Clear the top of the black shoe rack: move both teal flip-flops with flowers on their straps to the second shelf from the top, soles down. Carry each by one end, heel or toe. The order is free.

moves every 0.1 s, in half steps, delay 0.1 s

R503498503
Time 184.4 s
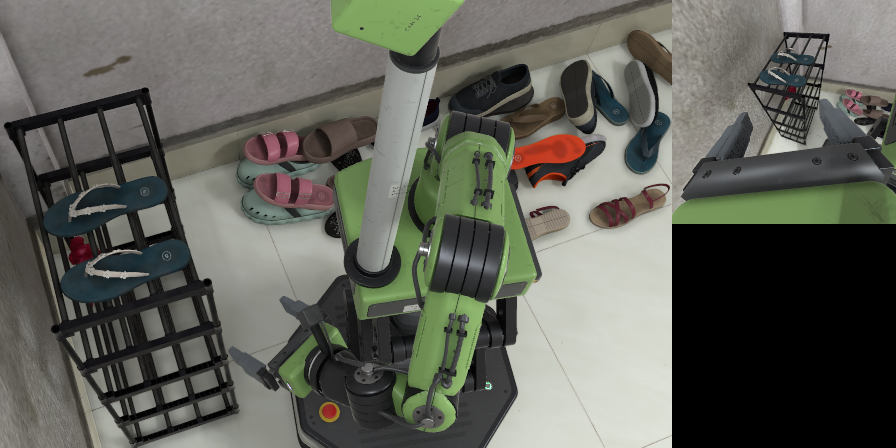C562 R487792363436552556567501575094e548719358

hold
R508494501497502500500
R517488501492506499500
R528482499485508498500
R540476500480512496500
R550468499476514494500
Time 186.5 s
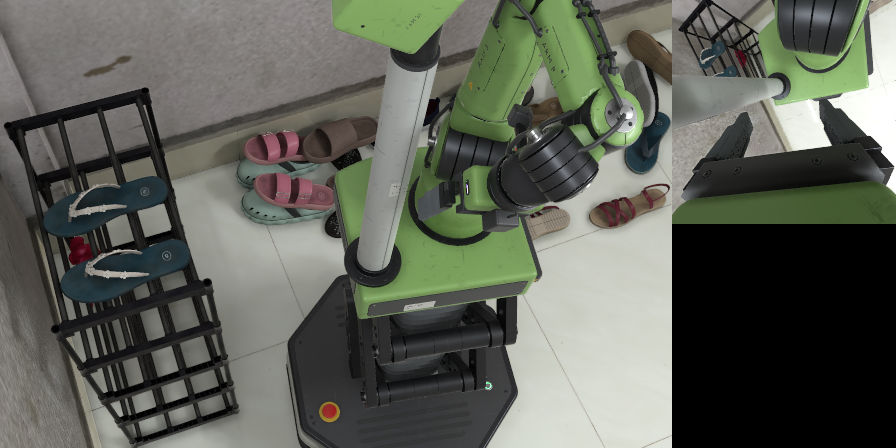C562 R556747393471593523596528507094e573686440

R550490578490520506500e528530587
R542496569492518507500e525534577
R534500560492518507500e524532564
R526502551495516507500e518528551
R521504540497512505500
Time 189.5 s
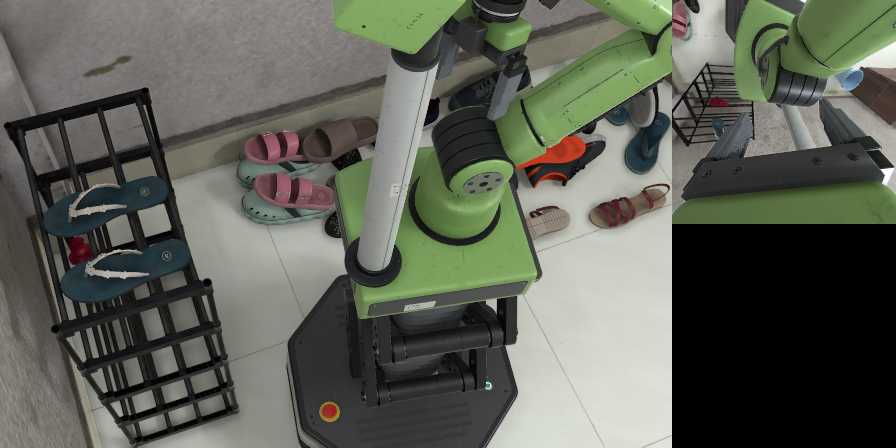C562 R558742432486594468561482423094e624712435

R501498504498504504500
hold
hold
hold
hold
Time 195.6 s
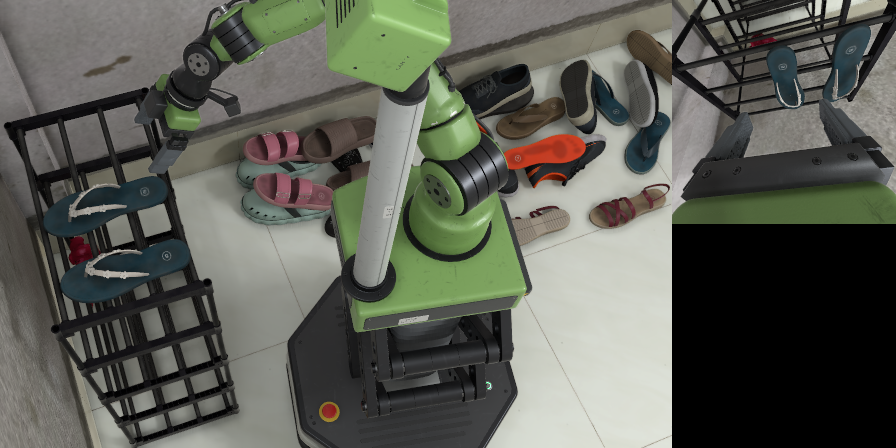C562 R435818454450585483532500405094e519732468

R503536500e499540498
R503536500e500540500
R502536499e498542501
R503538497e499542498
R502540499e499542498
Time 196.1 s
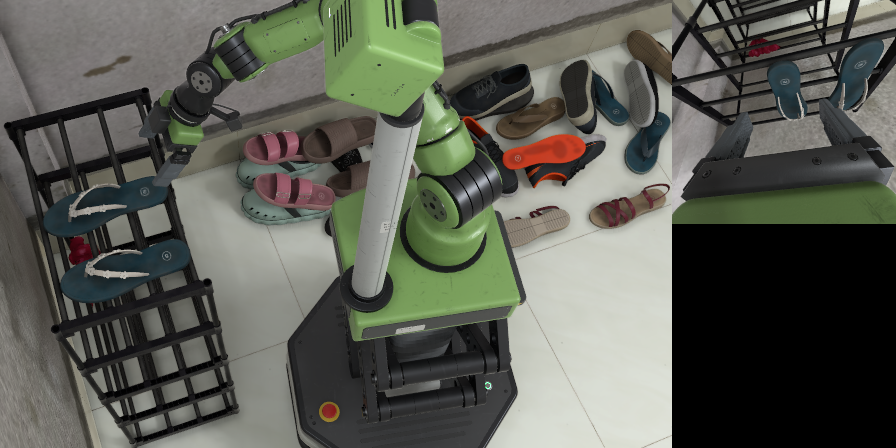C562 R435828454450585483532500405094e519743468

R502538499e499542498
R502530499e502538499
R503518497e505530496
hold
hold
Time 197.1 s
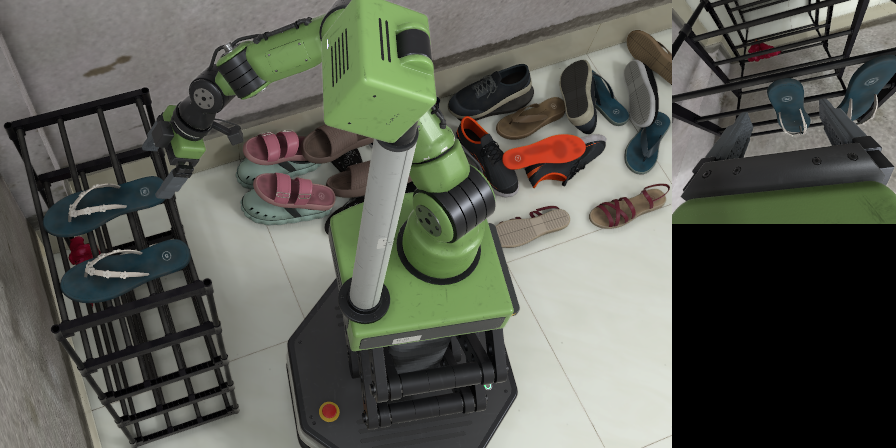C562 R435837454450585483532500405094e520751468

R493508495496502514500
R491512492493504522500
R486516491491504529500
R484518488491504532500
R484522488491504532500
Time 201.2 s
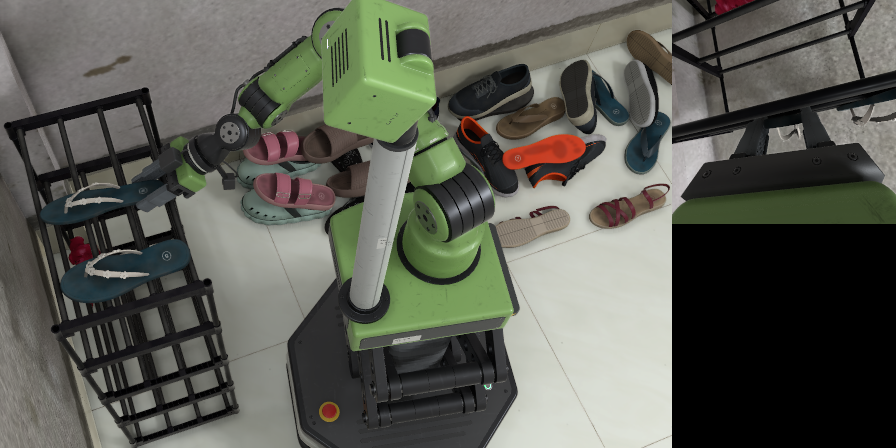C562 R426850450422556472526489404044e518775484

R502482499468502488495
R502482499465502488500
R502482499464502486505
R500482500464502486500
R500480500464502486505
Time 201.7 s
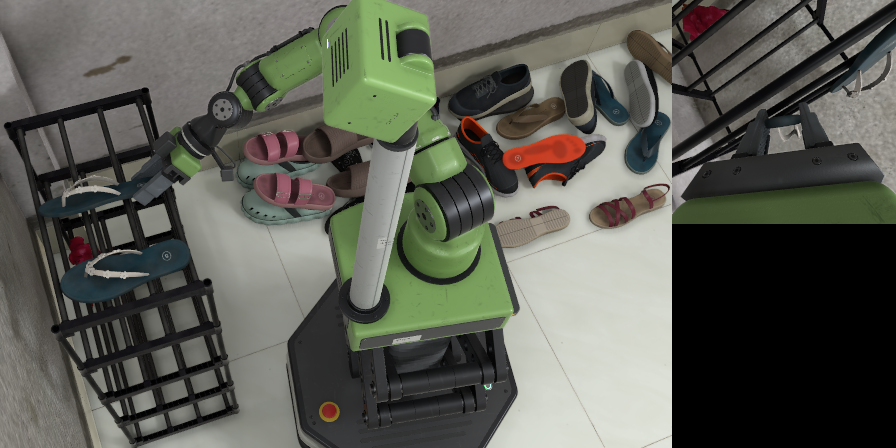C562 R426846450428554456521457412042e521778487

R501482502464502486500
R498480501464502486500
R498480501464504486500
R500480503464504486500
R498480504465504488500
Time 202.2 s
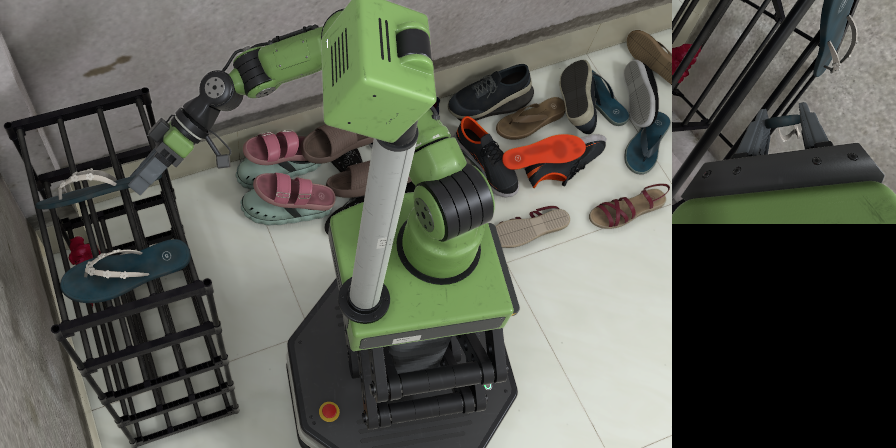C562 R426842451434546441510428432042e522785491

R498482504467504489500
R498484501470504489500
R498484501475504490500
R500488503485502495500
R501492502490502498500
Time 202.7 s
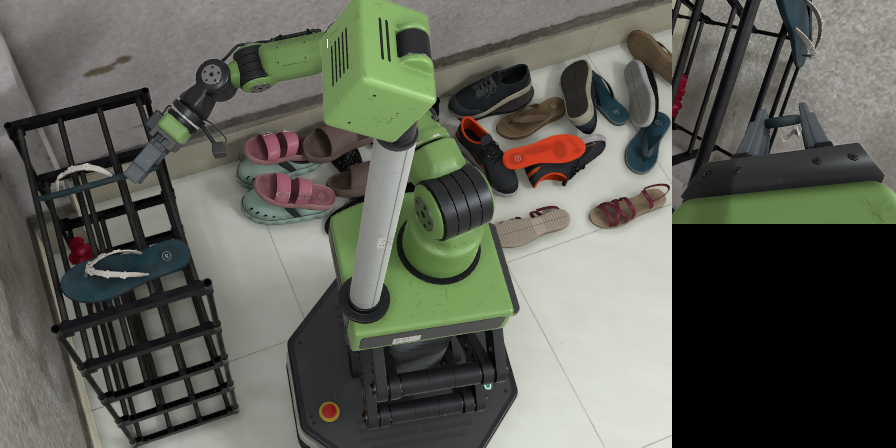C562 R425838452436537433501413451042e523792492

R502494499
hold
hold
hold
R508492501500500503500
R517488504500502506500
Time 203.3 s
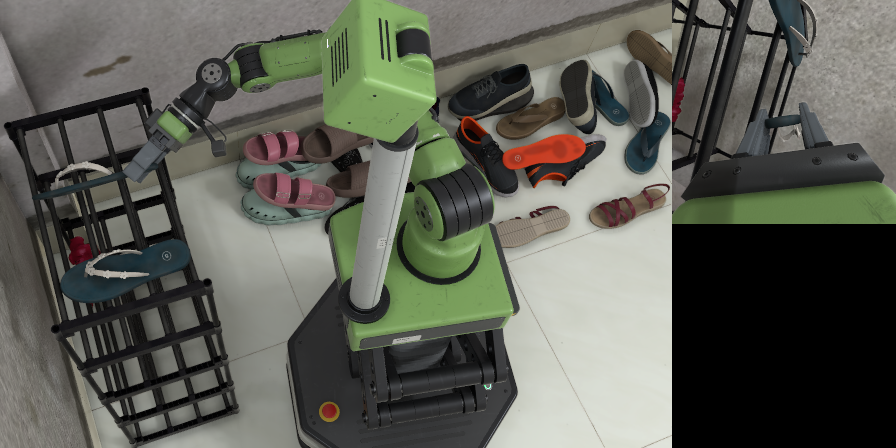C562 R425838452436536432500412453042e523793492

R530482511498506510500e543502521
R547478517496510514500
R568478526496512517500
R584482530496512517500
R594492532496512514500
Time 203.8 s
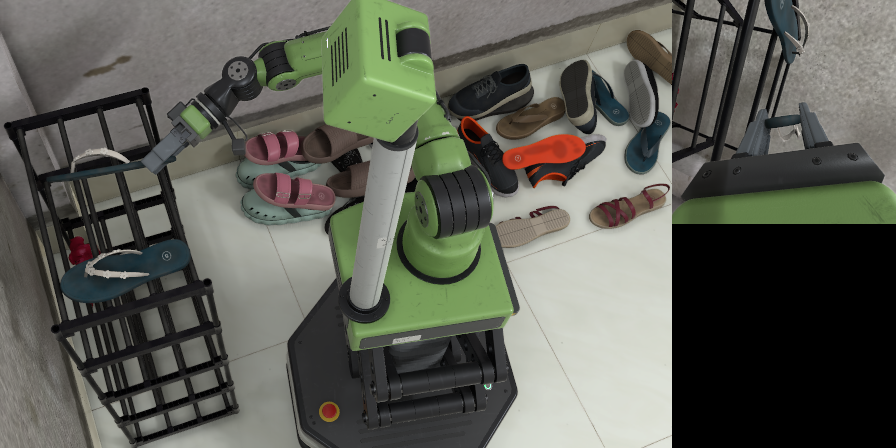C562 R437834457427527437506411455042e542792500

R597502535499512511500
R597510535499510508500
R598514533500508506500
R598522533498510504500e598512499
R596532533498510501500e595516494
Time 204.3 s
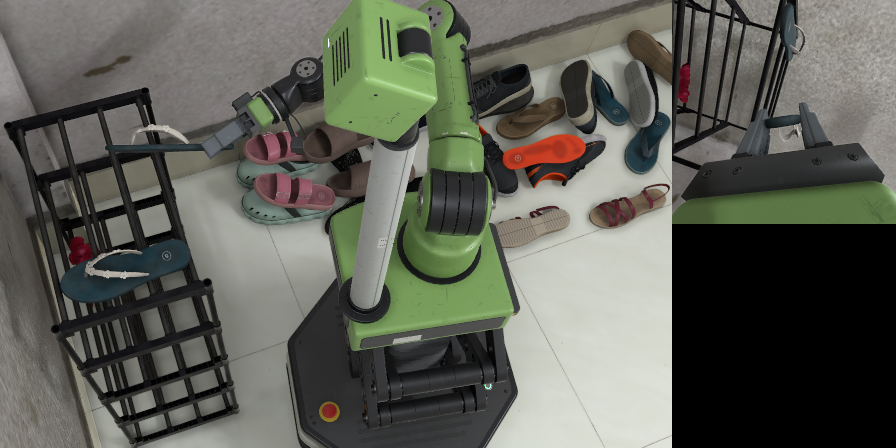C562 R462836467419520445509411455042e569793503

R589542531500508500500e580522491
R579552527500506497500e567524489
R560566520500506494500
R536574511499504493500
R502578499501502492500
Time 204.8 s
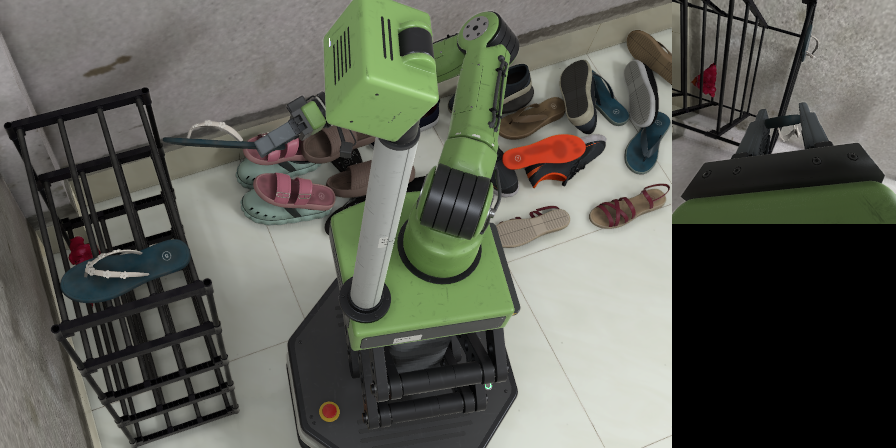C562 R482851475415521452503411455042e584801501

R471574485501500492500
R444564475502498493500
R424552468500496494500
R412538463500494494500
R409530463502494496500
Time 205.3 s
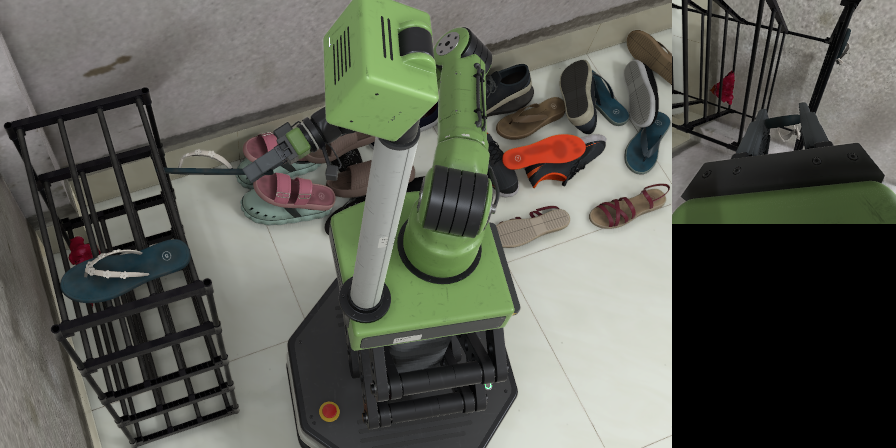C562 R472867470417526450499411455042e571812503

R406524463502494499500
R405522461500494497500
R405524461502494496500
R407528464502494496500
R414534466502494493500
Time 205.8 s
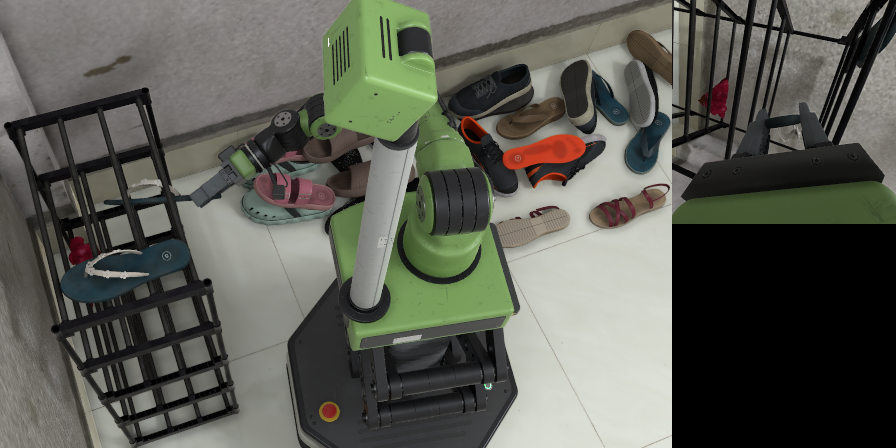C562 R444876459422530444498411454042e539822498

R423538469505492493500
R438538475510492496500
R456536483516492497500
R475528493523490502500
R490520498527488506500
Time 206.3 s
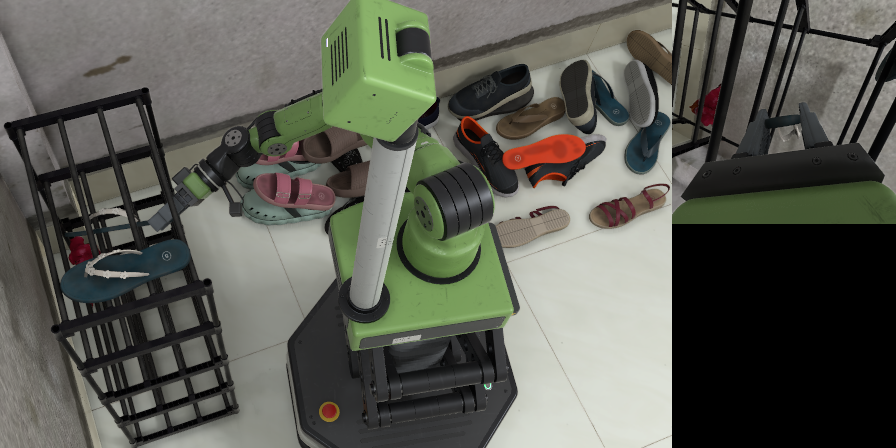C562 R428886453428537441498414448042e523826489

R498516501530488511500
R503512503533488511500
R504510502535488512500
R504512505535488512500e492486499
R504512505533490514500
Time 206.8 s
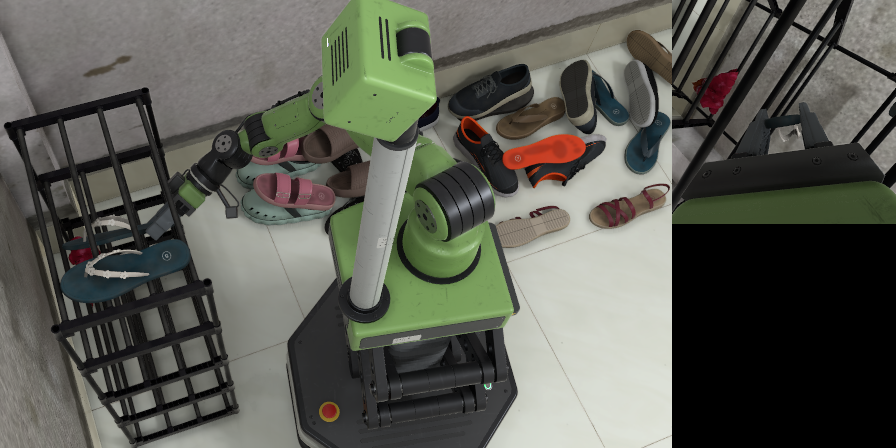C562 R427892453431549447513435425042e517822487

R504512505533490514500
R504510502533490514500
R503510503533492514500
R503510503532494515500
R503510503533494516500
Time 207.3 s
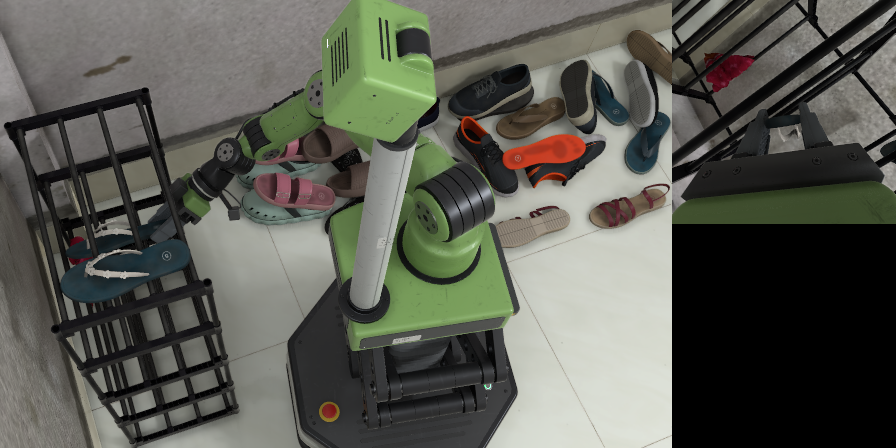C562 R427896454429555457526463411042e515819486

R503512503533494516500
R501510504532494515500
R503510503527496513500
R501508502522498513500
R502504499515498508500
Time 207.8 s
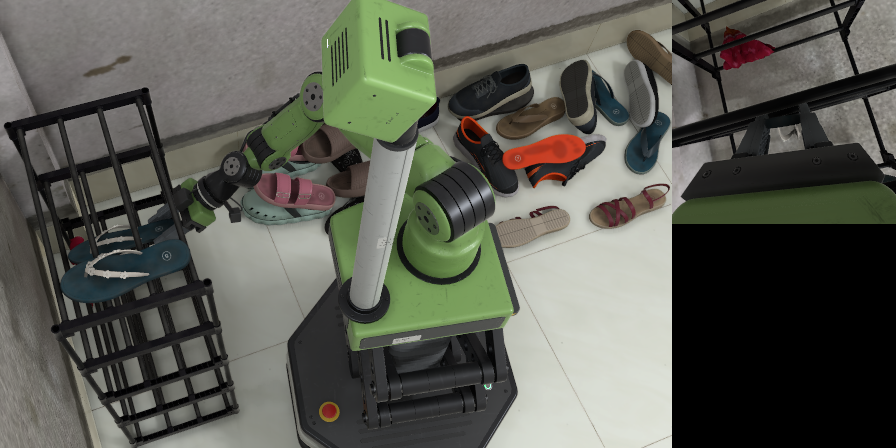C562 R427900455423555468534494406042e514819485

R502500499510498505500
R501498502504500502500
hold
hold
R502498499
R502498499500500500540
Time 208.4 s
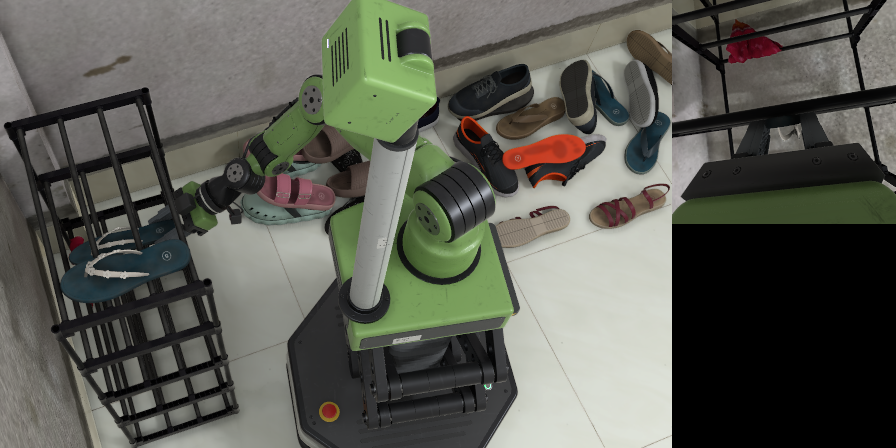C562 R427900456421555471534500406042e513819484

R502498499500500500540
R502498499500500500540
R502496499500500500532
hold
hold
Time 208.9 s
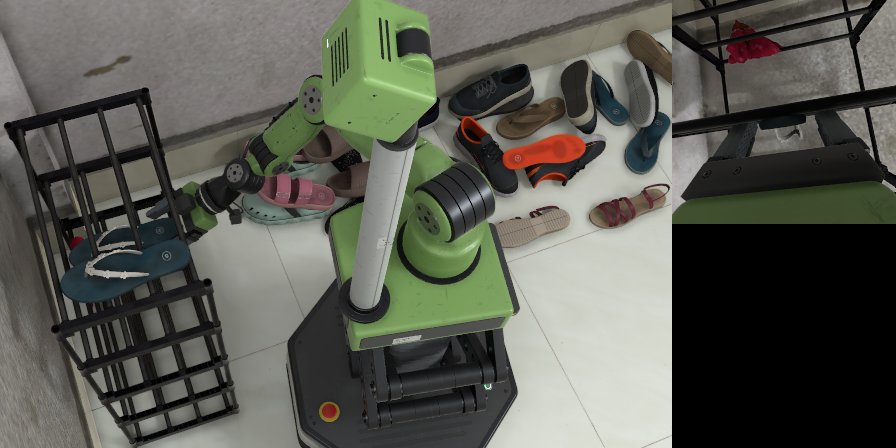C562 R427900456421555471534500406082e513819484

hold
hold
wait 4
R504494499
R508488501
R517476504
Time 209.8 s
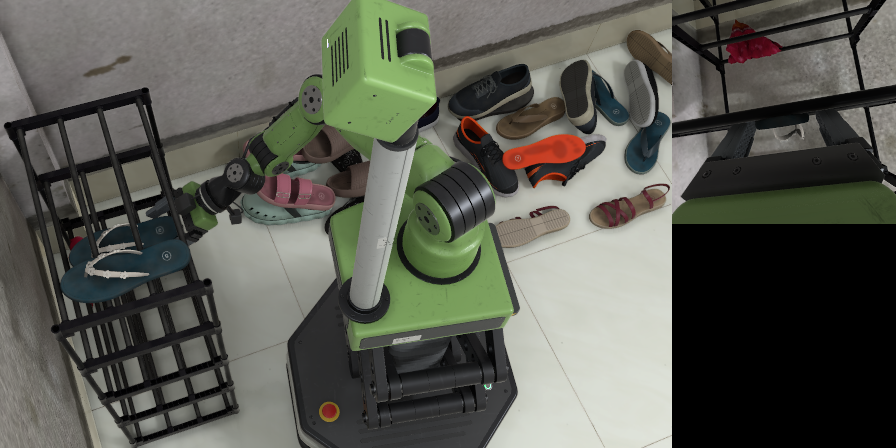C562 R427900456421555471534500406084e514818485

R524466503
R533450501502500496500
R540438497503500495500e520432523
R547426490503498492500
R552420484504498489500
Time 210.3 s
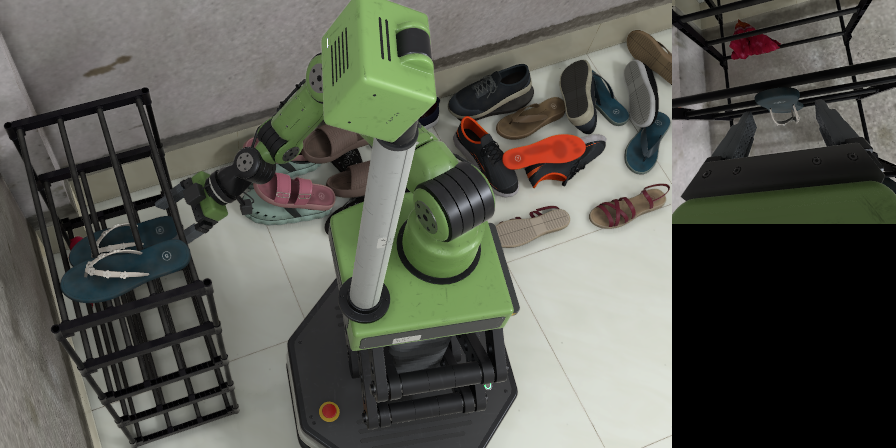C562 R435888456423557472534500406084e518802490

R552416478505500488500
R552412471504500486500
R549412468504500486500
R546414465505500485500
R540414457505498485500
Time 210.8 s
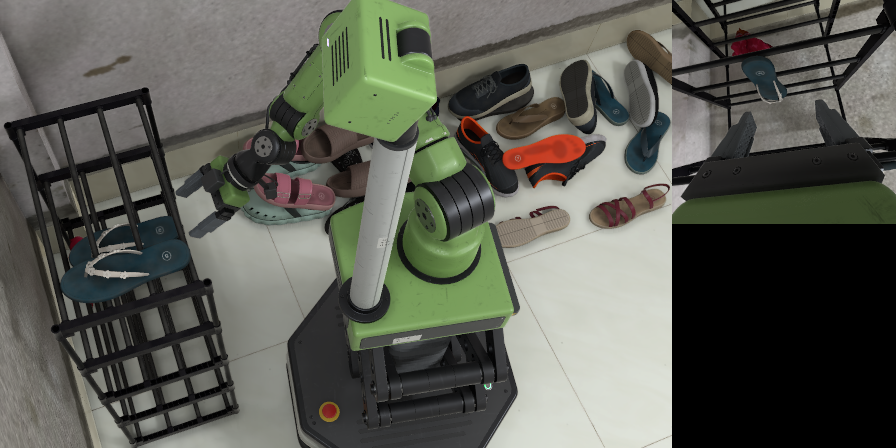C562 R449866450430567475534500406084e522771485

R533416450505498485500
R521420442507500483500
R508424437505502482500
R493430432505502482500
R482438431505502485500
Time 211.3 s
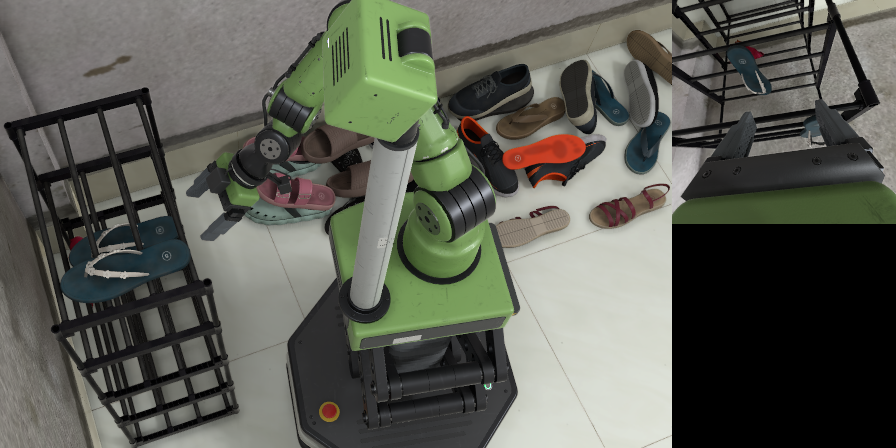C562 R455845436441578479534500406084e523744462

R477450435505502488500
R477464446504502489500
R483476462503502492500
R490484477502502496500
R496490490
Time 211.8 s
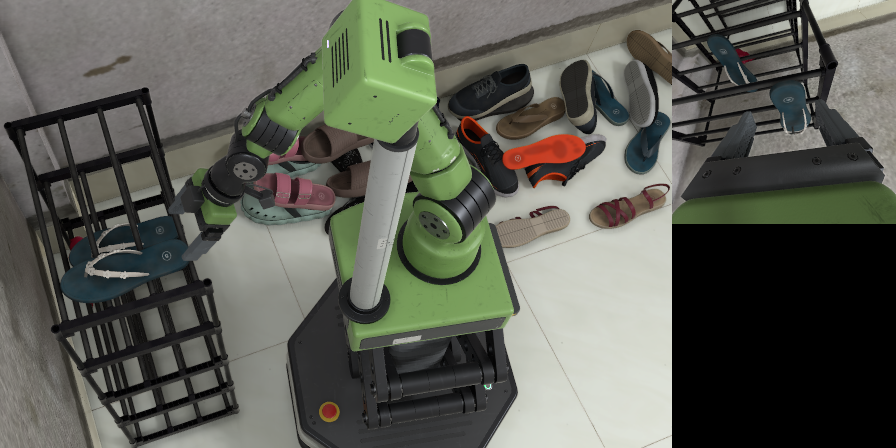C562 R449836422449585483532500405084e521738448

R500496497
hold
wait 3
R501500502
hold
hold
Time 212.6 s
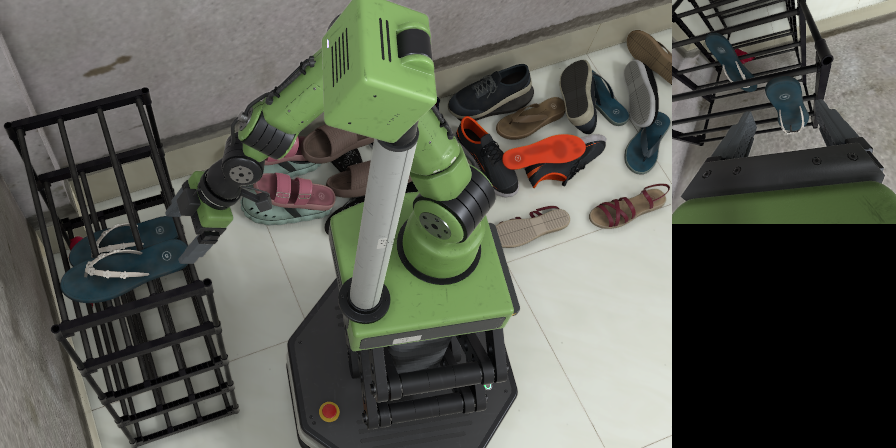C562 R449835421450585483531500405084e520739448

hold
R499498498500500503500
R497502497498500507500
R493510495496502514500
R489514494493502522500
